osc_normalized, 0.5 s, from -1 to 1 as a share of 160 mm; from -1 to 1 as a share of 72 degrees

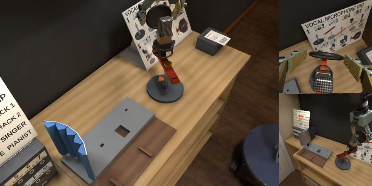R 831 69 1118, 24 -35 -91, -83 -56 0, 132. Base. Camera 639 995 1711, 19 -64 -75, -96 -29 0

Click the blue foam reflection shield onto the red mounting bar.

[-0.099, 0.175, 0.375, 0.003, 0.003, 0.004, -0.50, 0.000, 0.000, 0.000]
